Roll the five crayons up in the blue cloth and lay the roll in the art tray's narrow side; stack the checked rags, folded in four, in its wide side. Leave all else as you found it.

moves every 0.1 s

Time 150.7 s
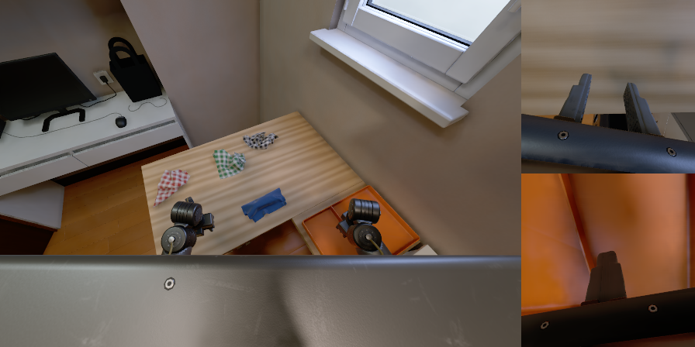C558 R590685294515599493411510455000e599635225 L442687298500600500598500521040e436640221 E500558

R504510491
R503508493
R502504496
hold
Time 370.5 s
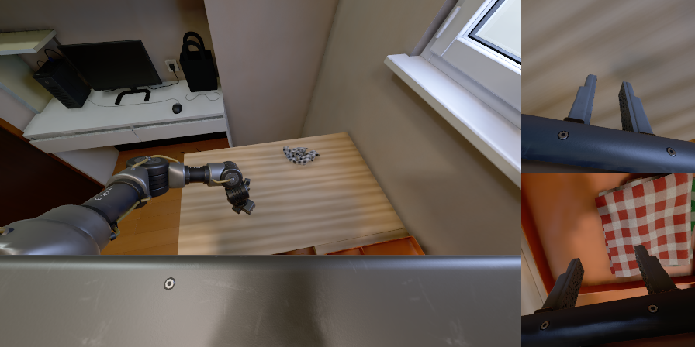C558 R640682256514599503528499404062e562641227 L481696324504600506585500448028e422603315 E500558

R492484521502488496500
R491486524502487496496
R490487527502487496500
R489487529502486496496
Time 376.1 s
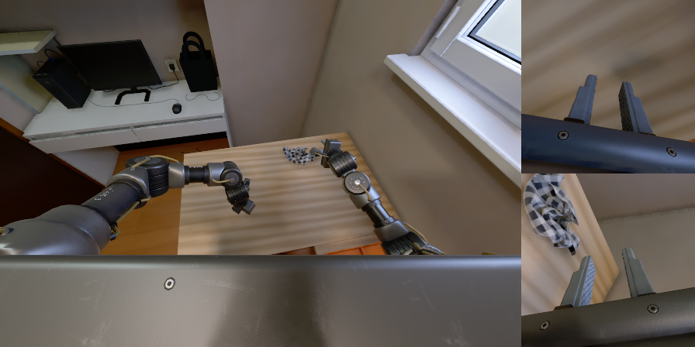C558 R571652385500553585503415553034e603630268 L481696324504600507585500448028e422603315 E500558

R494500506503492494500
R496500504502493495500
R498500502501496497500
hold
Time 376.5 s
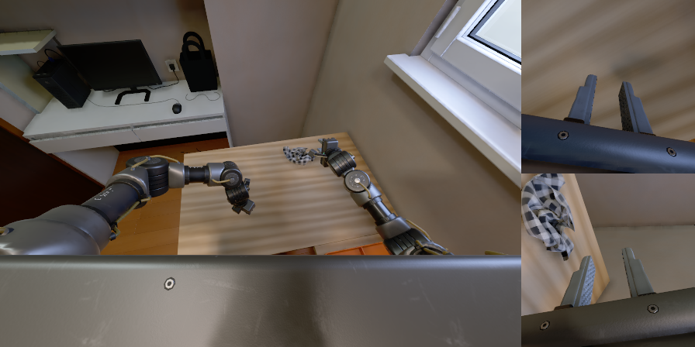C558 R569652387495550586492414550034e604629269 L481696324504600506585500448028e422603315 E500558

hold
hold
L502500499
L510499497500502497500
L526496493501504493500
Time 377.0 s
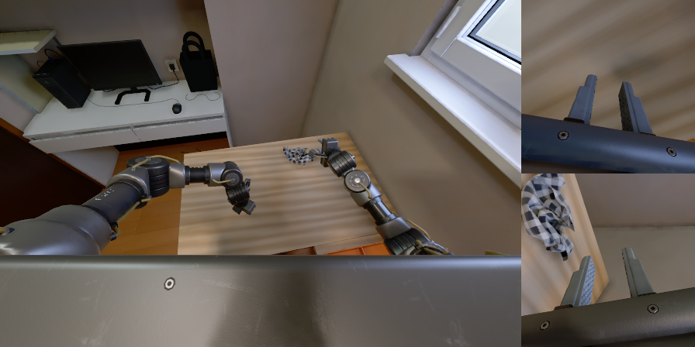C558 R569652387495550586492414550034e604629269 L482696324504600506585500448028e422603315 E500558

L543491489502507488500e503514490
L560484487504508483500e504522483
L570476487507508479500e504527477
L576465490510508476500e506529473
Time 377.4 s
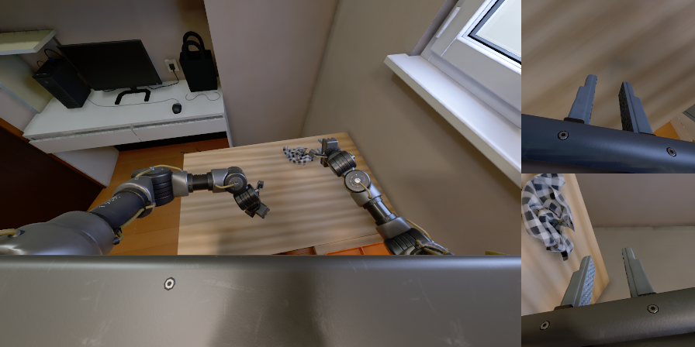C558 R569652387495550586492414550034e604629269 L505690319527596510577484438028e424611309 E500558

L575453495512505475500e506533467
L568441505515501475500e507535461
L552433516516496477500e507535456
L529432527517491481500e506534451
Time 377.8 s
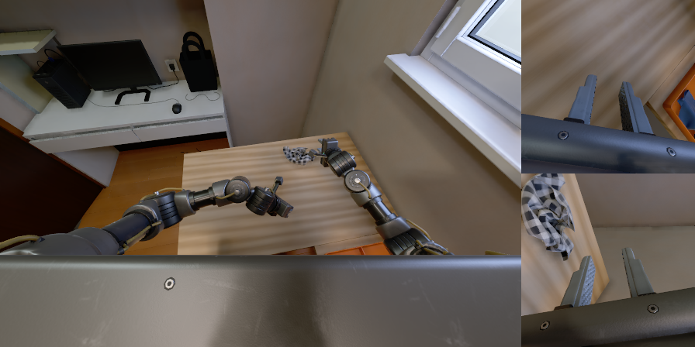C558 R569652387495550586492414550034e604629269 L532668320557578525568473432028e428624295 E500558

L505435535516487486500e506532447
L481443539514483491500e507529445
L461455538511482496500e507524446
L445467534508481500500e508521447
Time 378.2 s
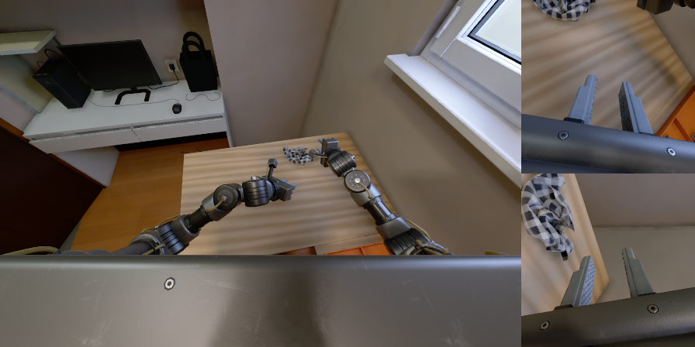C558 R569652387495550586492414550034e604629269 L530647333560564548576474440028e431636274 E500558

L436479526505482503500e507516451
L434489517501484505500e507511456
L434496509499486506500e506507462
L439500502497488507500e503505468
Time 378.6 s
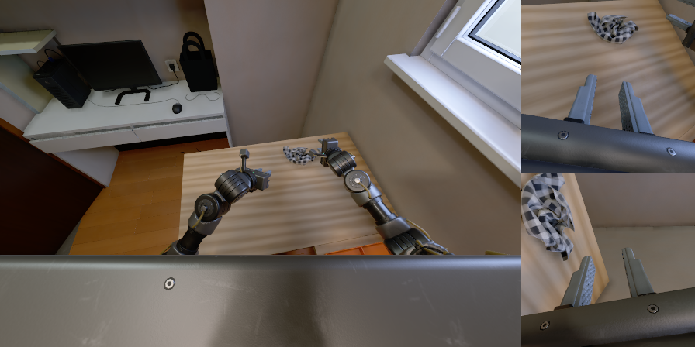C558 R569652387495550586492414550034e604628269 L505640342545564563588480457028e436641254 E500558

L447504497496491506500
L458504495496493505500
L469504495498495503500
R500500500 L480503498499497502500
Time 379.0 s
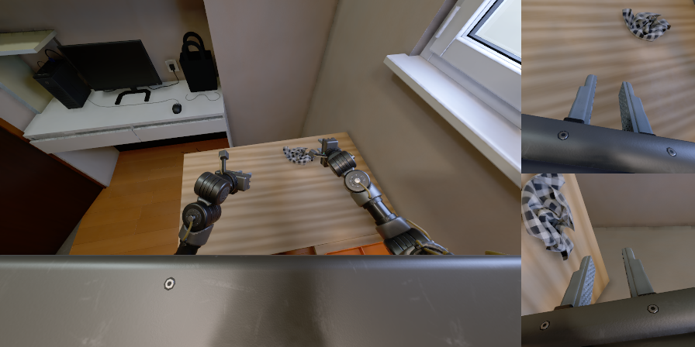C558 R569652387495550586492414550034e604629269 L485641340532570564594486469028e437642245 E500558

hold
hold
hold
hold
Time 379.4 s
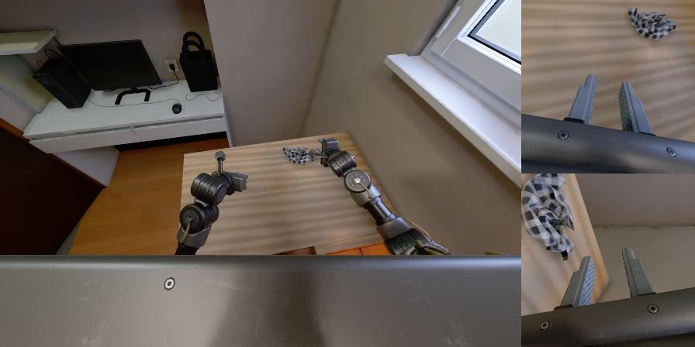C558 R569652387495550586492414550034e604629269 L483642340531571564595486471028e438642244 E500558

hold
R499502500 L499502500
R500508500e499509499 L500508500e497508502
R500516500e499518499 L500516499e497517502
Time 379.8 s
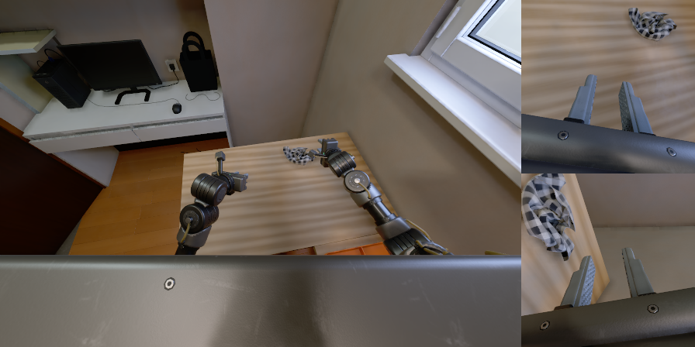C558 R570652387495550586492414550034e604629269 L483642340531571564595486471028e438642244 E500558

R500524500e500524499 L500524500e497523501
R500528501e499523499 L500528500e499523497
R500526500e500522499 L500526500e499522498
R500523499e500522499 L500524499e499522499
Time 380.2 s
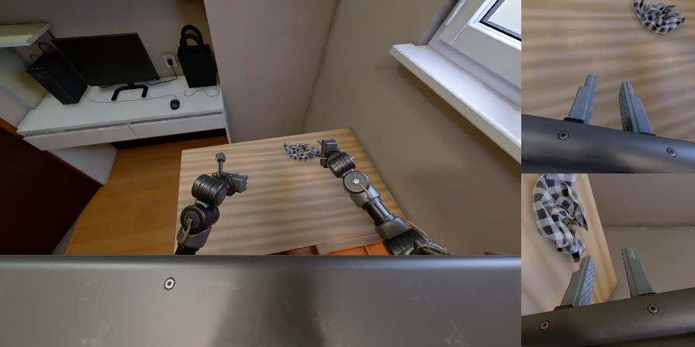C558 R570654387495550586492414550034e604630269 L483644340530571564595486471028e437643243 E500558

R500519499e501522500 L500520500e500522501
R500521500e500522500 L500521500e500522501
R500521501e500522500 L500520501e501522501
R500521500e500522500 L500521500e501522501
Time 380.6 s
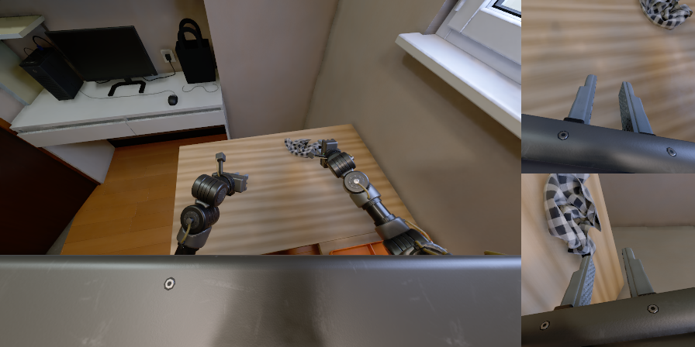C558 R570654387495550586492414550034e604629269 L483643340530571564595486471028e437642243 E500558

R500516500e501521501 L500516500e502522503
R500508500e502514501 L500508500e501514503
R500502500
hold
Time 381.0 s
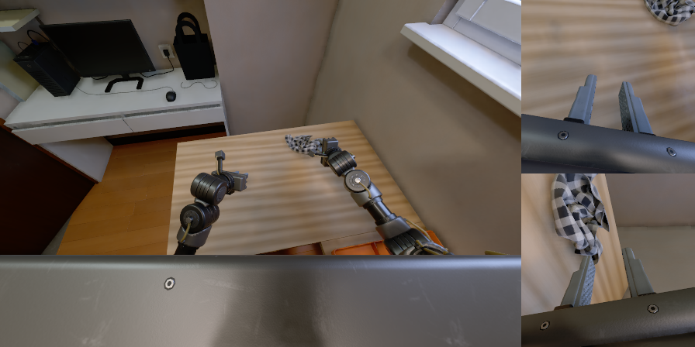C558 R569651387495550586492414550034e604629269 L483641340530571564595486471028e437642244 E500558

hold
hold
hold
R499506510
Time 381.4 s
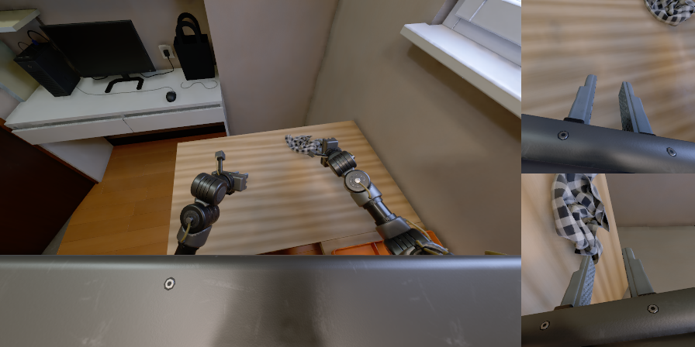C558 R569652387495550586492414550034e604629269 L483642340530571564595486471028e437642244 E500558

R499513521
R498520534
R497524541
R498522538
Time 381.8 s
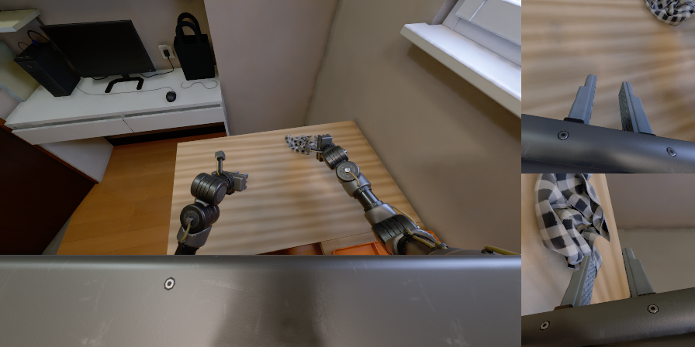C558 R569660401495550586492414550034e598627279 L483642340530571564595486471028e437642244 E500558

R499517529
R499509515 L500500499
hold
hold
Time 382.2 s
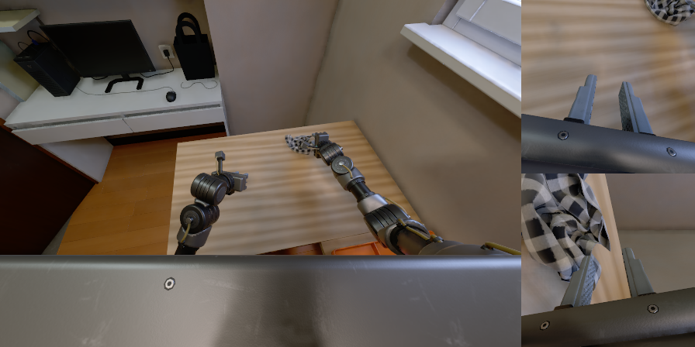C558 R568663407495550586492414550034e593625286 L483642340530571564595486471028e437642244 E500558

hold
hold
R500507514
R500513526
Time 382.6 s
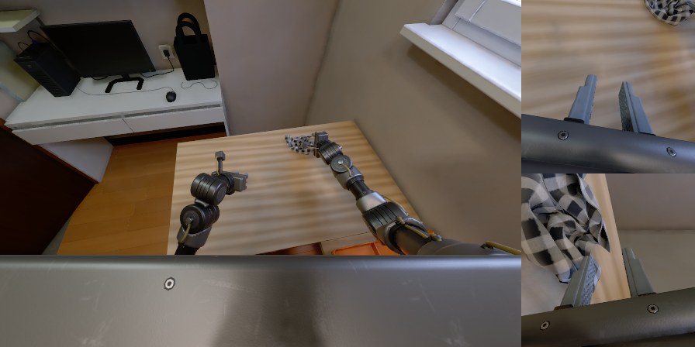C558 R569664409495550586492414550034e592625288 L483642340530571564595486471028e437642244 E500558

R499513527
R499510518
R499507512
R500505508
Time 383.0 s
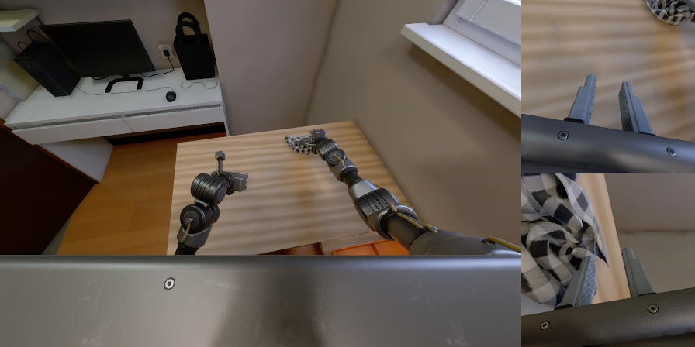C558 R568669418495550586492414550034e586620296 L483642340530571564595486471028e437642244 E500558

R500503506
R500503504
R499502503
hold
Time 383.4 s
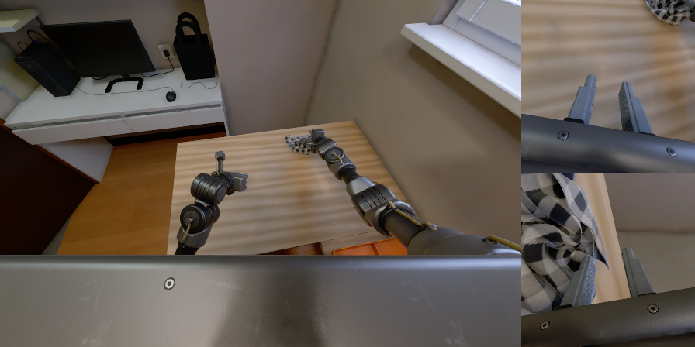C558 R568670419495550586492414550034e584619299 L483642340530571564595486471028e437642244 E500558

R500500500
hold
hold
hold
R502498502
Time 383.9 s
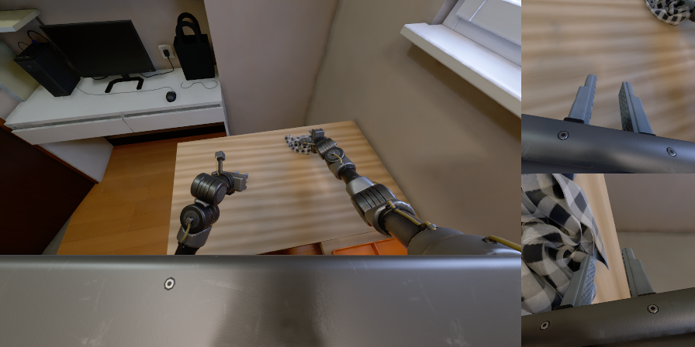C558 R568670420495550586492414550034e584618299 L483642340530571564595486471028e437642244 E500558

R504497504
R504498506
R503500506
R501501506501500500500
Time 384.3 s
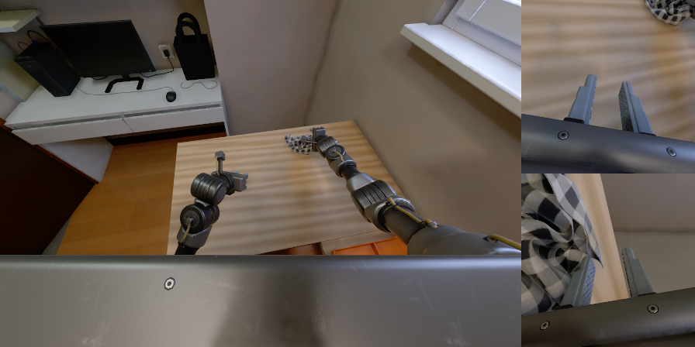C558 R570669422495550586492414550034e583617301 L483642340530571564595486471028e437642244 E500558

R500502504
hold
hold
hold
R500498497
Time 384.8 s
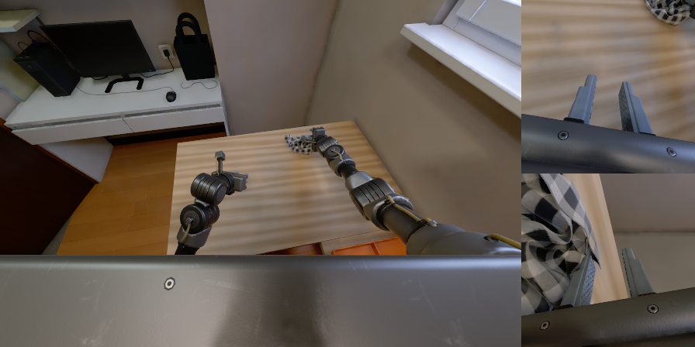C558 R570670423495550587492413549034e582616303 L483642340530571564595486471028e437642244 E500558

R501498494
R501500493
R501503495
hold
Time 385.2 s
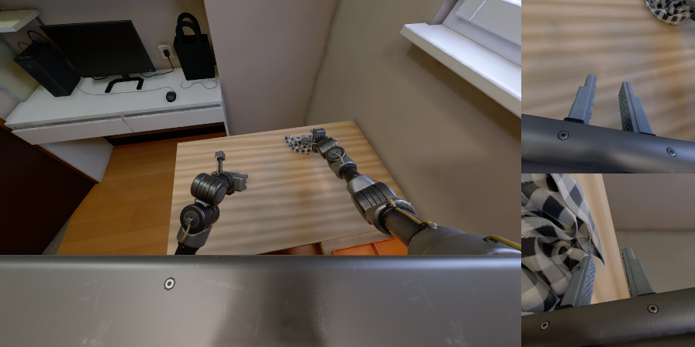C558 R570670421495550587492413549034e584618300 L483642340530571564595486471028e437642244 E500558

R500501499
hold
hold
hold
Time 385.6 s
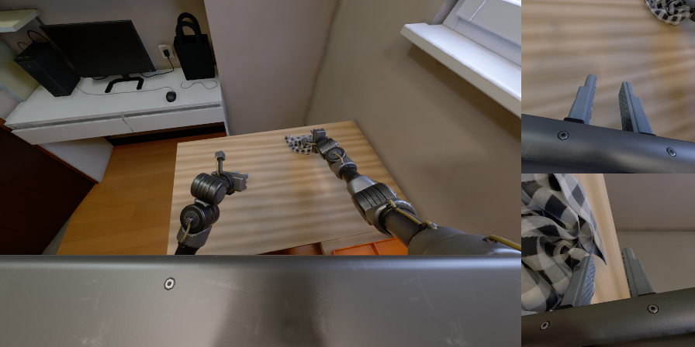C558 R570670420495550587492413549034e584618300 L483642340530571564595486471028e437642244 E500558

R503501501
R505502502
R504502504
R501503506
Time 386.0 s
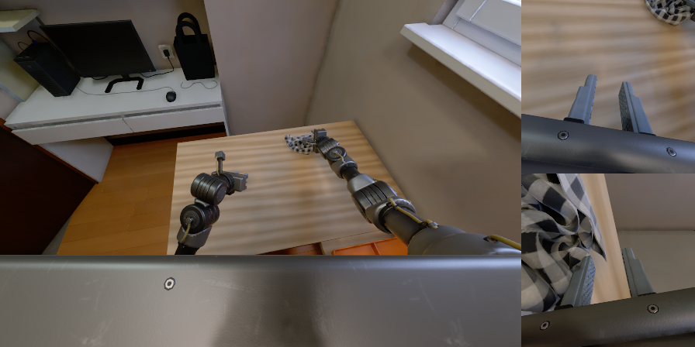C558 R571671421495550587492413549034e584617301 L483642340530571564595486471028e437642244 E500558

R499504508
R499505508
R499504508
R499503505
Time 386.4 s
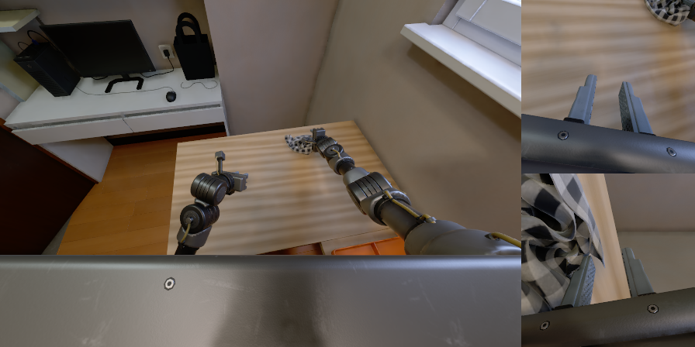C558 R571673425495549587492413549034e580613306 L483642340530571564595486471028e437642244 E500558

R500501503
hold
hold
hold
R498500501
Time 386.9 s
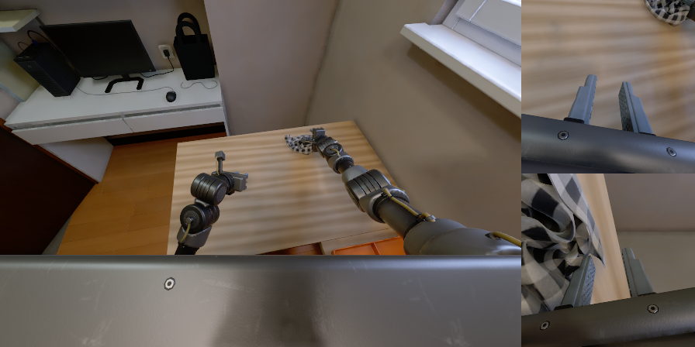C558 R571673425495550587492413549034e579612307 L483642340530571564595486471028e437642244 E500558

R497501502
R496501503
R497502502500500500496
R497502501
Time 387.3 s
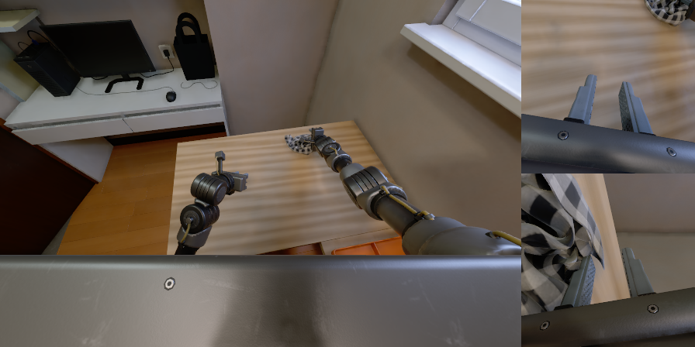C558 R570674426495550587492413549030e576610309 L483642340530571564595486471028e437642244 E500558

R498502500500500500496
R499502499
R500502499500500500496
R500501499
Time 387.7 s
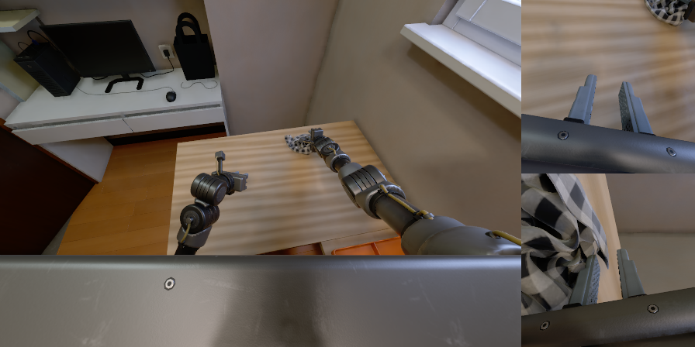C558 R569675426495550587492413549022e575610310 L483642340530571564595486471028e437642244 E500558

R500501499500500500496
hold
R500500499500500500496
R500500499
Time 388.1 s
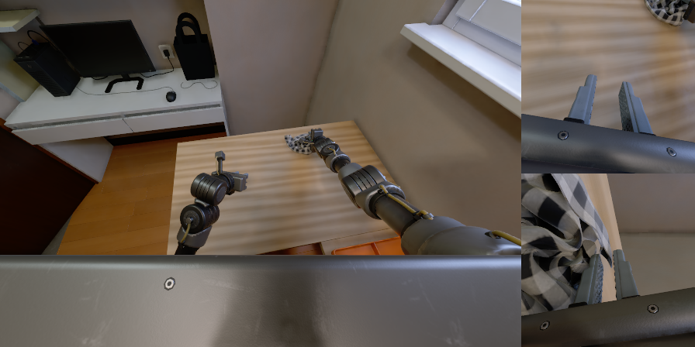C558 R569675425495550587492413549014e575610310 L483642340530571564595486471028e437642244 E500558

R500500500500500500496
hold
R500500500500500500497
hold
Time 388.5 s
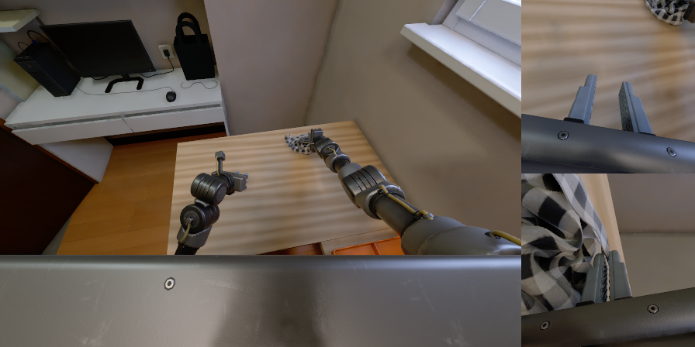C558 R569675425495550587492413549005e575610310 L483642340530571564595486471028e437642244 E500558

R500500500500500500497
hold
hold
hold
hold
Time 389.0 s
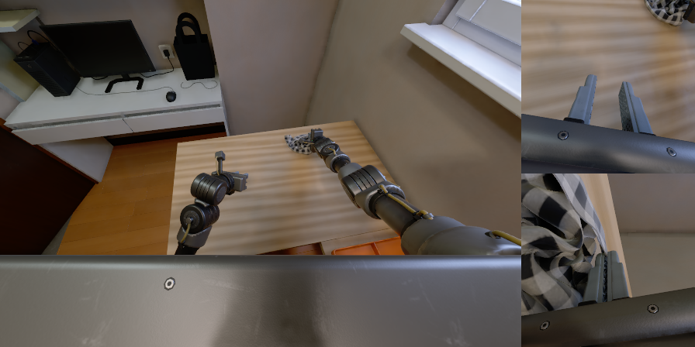C558 R569675425495550587492413549002e575610310 L483642340530571564595486471028e437642244 E500558

R500498500500500500506e500499499 L500498500
R500492500e500494499 L500492500e499492501
R500484499e500485499 L500484500e499484501
R500477499e502480498 L500477499e499478501
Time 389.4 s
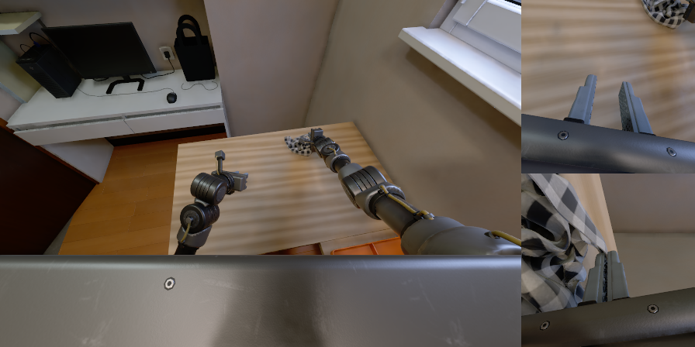C558 R569675425495550587492413549002e575610309 L483641340530571564595486471028e437642244 E500558

R501472499e506482495 L500472499e501477503
R500474499e505482496 L500474500e501478502
R500476500e502480498 L500476500e501478501
R500478500e500478499 L500478500e501478500
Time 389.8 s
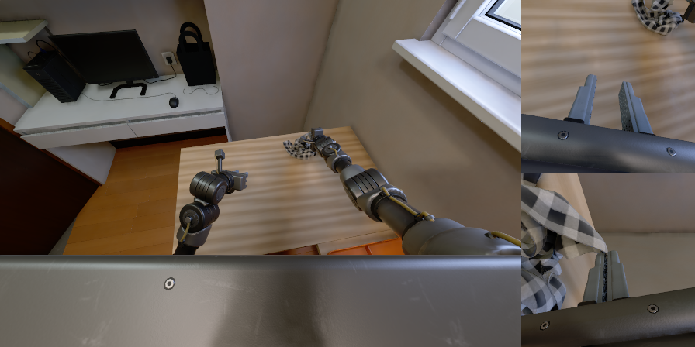C558 R569673425495550587492413549002e577613308 L483640340530571564595486471028e437643245 E500558

R500478500e500478500 L499478500e500478500
R500479499e500478500 L499479500e500478500
R500479500e499477501 L500480500e499478499
R500483500e495474504 L500483500e498478497
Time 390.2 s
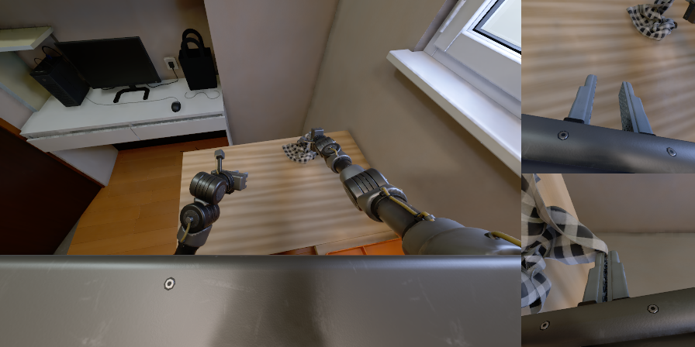C558 R569674425495550587492413549002e577613308 L483640340531571564595486471028e437643245 E500558

R500490500e493479506 L500491500e498484497
Le499493498
hold
L500499500
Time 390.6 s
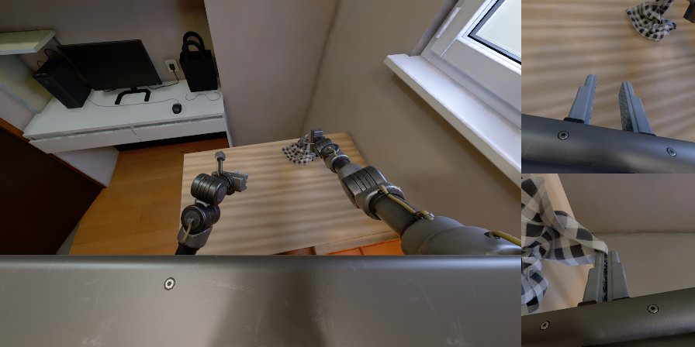C558 R569675425495550587492413549002e575610309 L483642340530571564595486471028e437642244 E500558

hold
hold
hold
hold
hold
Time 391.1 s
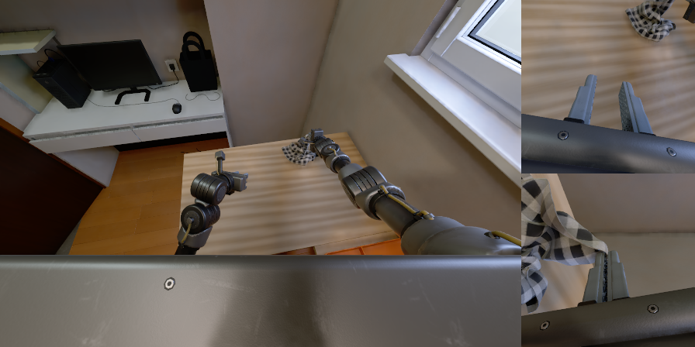C558 R569675425495550587492413549002e575610309 L483642340530571564595486471028e437642244 E500558

R499499500
R497491498500500499500
R495482495500500498500
R491468489500500497500
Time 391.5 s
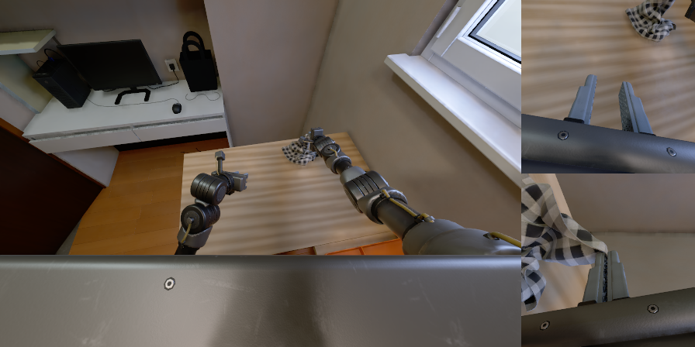C558 R569673425496550587491414550002e579614305 L483642340530571564595486471028e437642244 E500558

R488458485500500496500
R486453483500500496500
R485453483501499496500
R484458484
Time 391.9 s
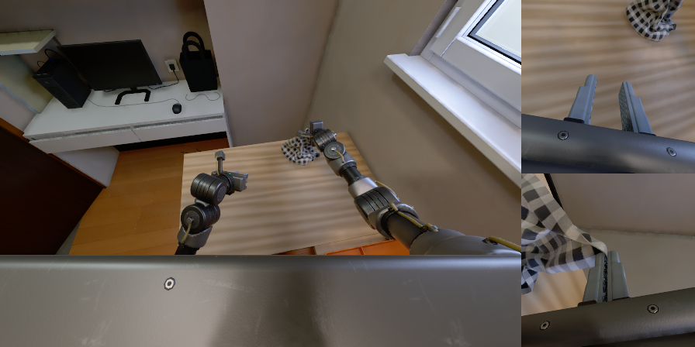C558 R563654418499550586486414550002e587620297 L483642340530571564595486471028e437642244 E500558

R484461484501498500500
R483464483501497501500
R483464482502497501500
R482466480502497501500
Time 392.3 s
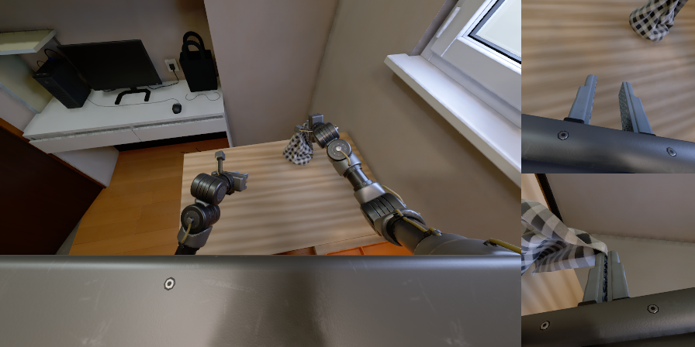C558 R557639411496549587485414548002e591621293 L483642340530571564595486471028e437642244 E500558

R481466479501497501500
R481468478501497501500
R480468476501497501500
R479468473502496501500
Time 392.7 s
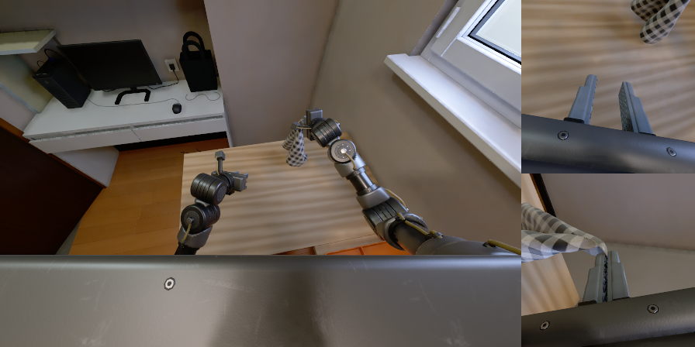C558 R549626402492547588484413546002e592623290 L483642340530571564595486471028e437642244 E500558

R477467469502496502500
R475468465501495502500
R475469464501495502500
R477472466501495502500
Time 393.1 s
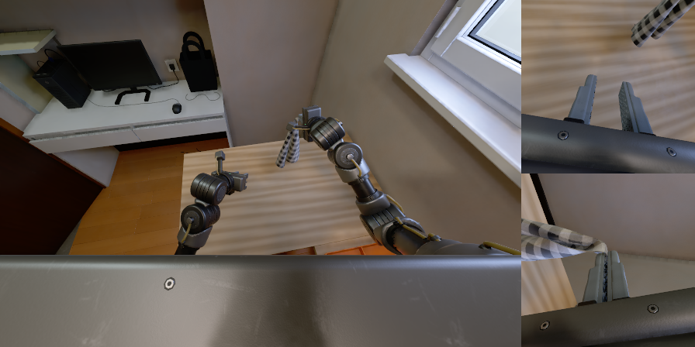C558 R539613388485545588483411543002e590626287 L483642340530571564595486471028e437642244 E500558

R480477470501496502500e478511491
R482481475501497502500e474511491
R484484479501497502500e471511491 Le500500500
R486486482501497501500e465511490 Le500500500
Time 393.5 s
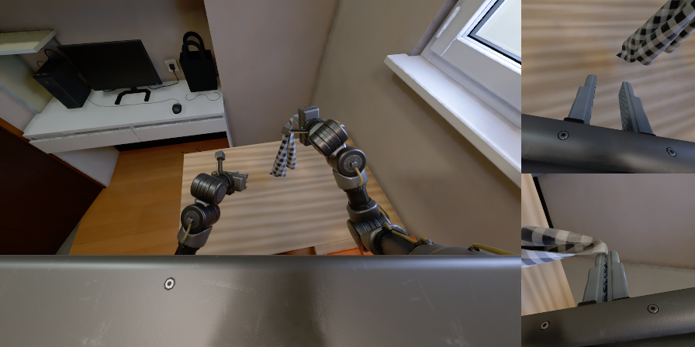C558 R533605378480544588483410541002e580630283 L483642340530571564595486471028e437642244 E500558

R488488484501497501500e458510488 Le500500500
R491490488e456509487 Le500500500
R495494491500499501500e461506488 Le500500500
R498497495e476502493
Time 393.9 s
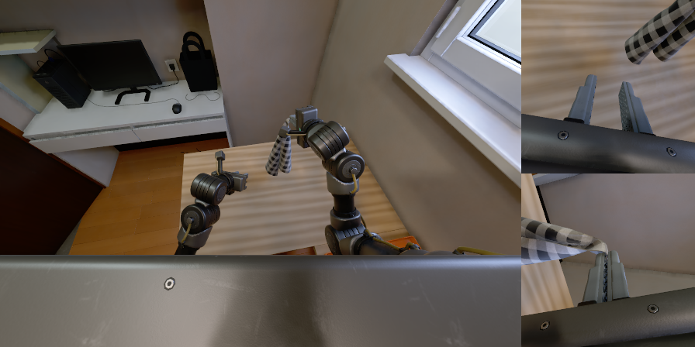C558 R528601372476543587483410539002e562634278 L483642340530571564595486471028e437642244 E500558

Re493500498
hold
hold
hold
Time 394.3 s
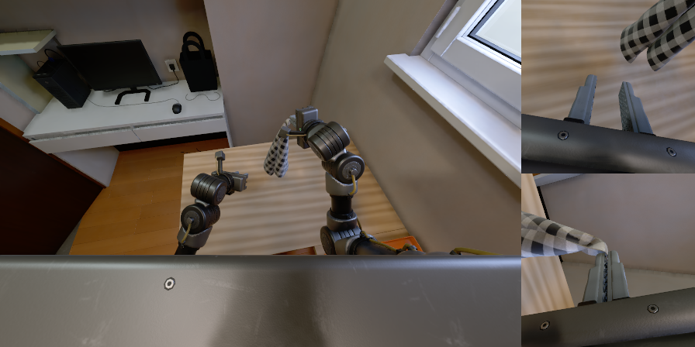C558 R528601371476543587484410540002e560634277 L483642340530571564595486471028e437642244 E500558

hold
hold
hold
hold
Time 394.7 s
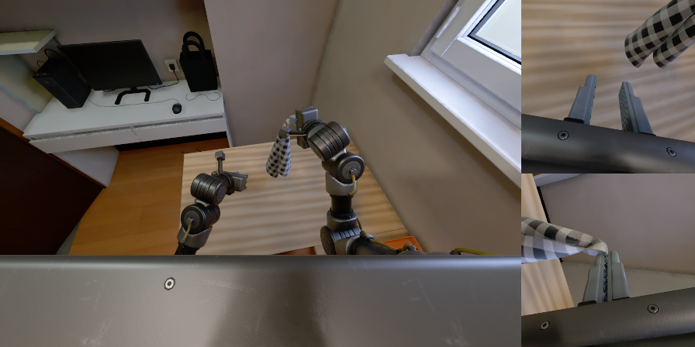C558 R528601371476543587483410540002e561634277 L483642340530571564595486471028e437642244 E500558

hold
hold
hold
hold
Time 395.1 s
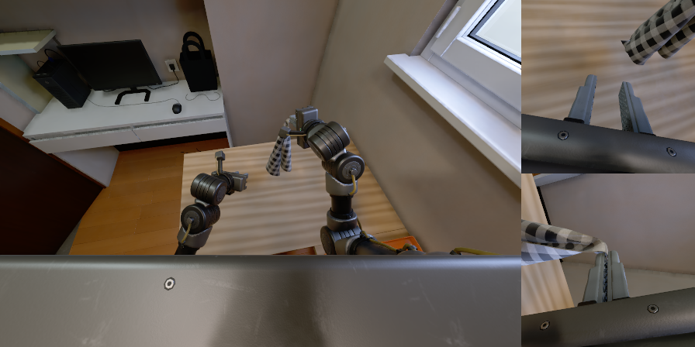C558 R528601371476543587483410540002e561634277 L483642340530571564595486471028e437642244 E500558

hold
hold
hold
hold
